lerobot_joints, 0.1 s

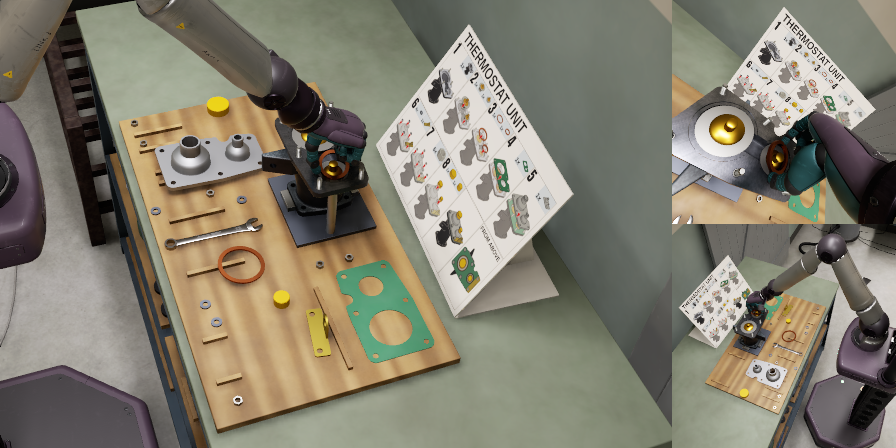R joints 6 39 3 102 9 1 -14, 615 -17 985, 1 -2 -100, 100 1 1, 32, tips 15 12 124, 16 73 125, 6 44 67, -10 41 59, -22 41 54. Torso joints 782. Base. Camera 175 -1045 2104, 26 61 -75, 94 -35 5
{"j1.pos": 6.3, "j2.pos": 39.5, "j3.pos": 3.2, "j4.pos": 102.3, "j5.pos": 8.6, "j6.pos": 0.7, "j7.pos": -14.1, "grip.pos": 33, "thumb_x.pos": 14.7, "thumb_y.pos": 11.5, "thumb_z.pos": 124.1, "index_x.pos": 15.6, "index_y.pos": 72.9, "index_z.pos": 125.1, "middle_x.pos": 6.2, "middle_y.pos": 44.4, "middle_z.pos": 66.7, "ring_x.pos": -9.7, "ring_y.pos": 41.4, "ring_z.pos": 59.0, "little_x.pos": -21.6, "little_y.pos": 40.9, "little_z.pos": 53.8, "t1.pos": 781.6, "forward.pos": 0.0, "left.pos": 0.0, "turn_left.pos": 0.0}

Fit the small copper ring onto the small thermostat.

{"j1.pos": 7.0, "j2.pos": 39.7, "j3.pos": 3.6, "j4.pos": 102.4, "j5.pos": 8.4, "j6.pos": 0.5, "j7.pos": -14.3, "grip.pos": 18, "thumb_x.pos": 14.7, "thumb_y.pos": 13.5, "thumb_z.pos": 124.1, "index_x.pos": 15.6, "index_y.pos": 71.9, "index_z.pos": 125.1, "middle_x.pos": 6.2, "middle_y.pos": 44.5, "middle_z.pos": 66.7, "ring_x.pos": -9.8, "ring_y.pos": 41.5, "ring_z.pos": 58.6, "little_x.pos": -21.0, "little_y.pos": 40.5, "little_z.pos": 54.2, "t1.pos": 781.4, "forward.pos": 0.0, "left.pos": 0.1, "turn_left.pos": 0.0}
